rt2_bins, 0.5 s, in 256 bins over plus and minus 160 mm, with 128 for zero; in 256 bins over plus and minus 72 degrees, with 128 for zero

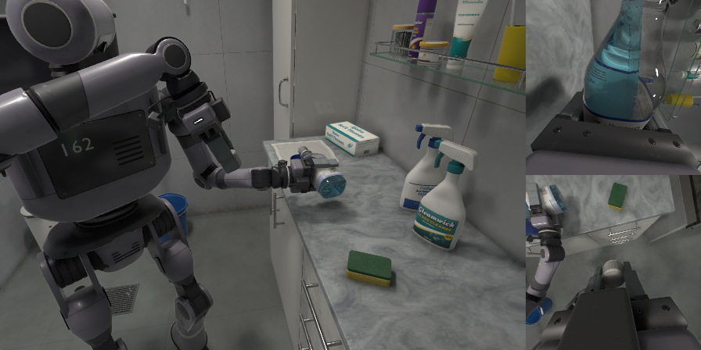R 413 151 1143, 28 31 -91, 78 -62 3, 36. L 419 515 964, 60 80 -4, 15 -7 99, 73. Camera 833 -166 1398, -63 61 -49, 70 71 -3

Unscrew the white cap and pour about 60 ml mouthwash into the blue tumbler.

0 128 128 128 128 128 128 183 128 128 131 127 125 128 62
